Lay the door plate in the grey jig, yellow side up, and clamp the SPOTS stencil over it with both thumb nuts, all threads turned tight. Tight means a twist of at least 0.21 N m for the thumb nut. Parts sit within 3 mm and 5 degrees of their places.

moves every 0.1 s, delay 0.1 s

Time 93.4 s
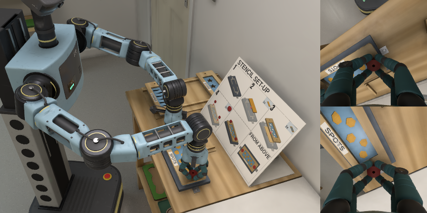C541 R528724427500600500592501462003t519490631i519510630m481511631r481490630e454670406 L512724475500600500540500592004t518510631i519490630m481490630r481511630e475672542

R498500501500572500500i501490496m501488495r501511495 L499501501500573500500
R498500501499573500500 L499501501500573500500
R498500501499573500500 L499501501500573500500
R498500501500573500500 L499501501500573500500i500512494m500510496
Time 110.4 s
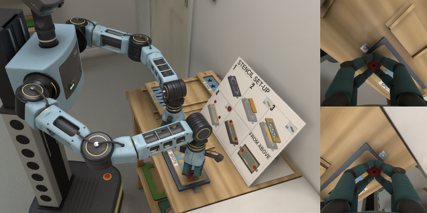C541 R528724427500600500444500417000t519495631i519508632m481511630r481492631e454673407 L512724475500600500581500441000t519507630i519492630m481492630r481509631e476666543

R498500501499574500500 L499499501500574500500
R498500502500574500500 L499499501499574500500
R498500502500573500500e501508505 L499499501500574500500
R498500502500573500500 L498499501500574500500
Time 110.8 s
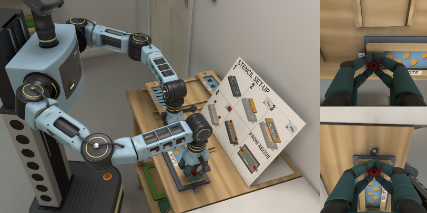C541 R528724427500600500401500484000t519494631i519508632m481510630r481492631e454675407 L512724475500600500512500401000t519507630i519492630m481492630r481509631e477665543

R498500502500573500500 L498499501500574500500
R498500503500574501500 L498499501499573500500
R498499503500574500500 L498499501499573500500
R498500503500574500500 L498499501500573500500
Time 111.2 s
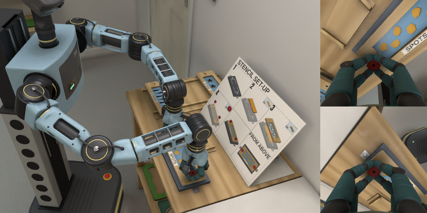C541 R528724427500600500421500561000t519494631i519508632m481510630r481492631e454677408 L512724475500600500436500423000t519507630i519492631m481492630r481508630e477665543

R499500503500573500500 L498499501500574500500
R499500503500573500500 L498499501500574500500
R499500503500573500500 L499499501500574500500
R499500503501573500500 L499499502500574500500
